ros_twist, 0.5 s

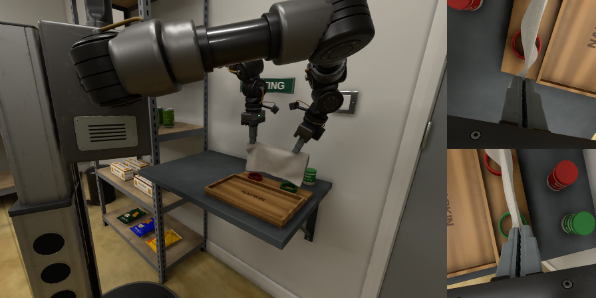R 628 -158 179, 3 46 -89, 89 39 24, 2. L 554 11 180, 7 3 -100, -91 -41 -8, 2. Base. Camera 71 -685 377, 43 86 -27, 90 -44 3

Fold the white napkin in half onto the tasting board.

right_twist: {linear: {x: 0.000, y: 0.000, z: 0.000}, angular: {x: 0.00, y: 0.00, z: 0.00}}
right_gripper: {position: 0.001}
left_twist: {linear: {x: 0.000, y: 0.000, z: 0.000}, angular: {x: 0.00, y: 0.00, z: 0.00}}
left_gripper: {position: 0.003}
cmd_vel: {linear: {x: 0.000, y: 0.000}, angular: {z: 0.000}}
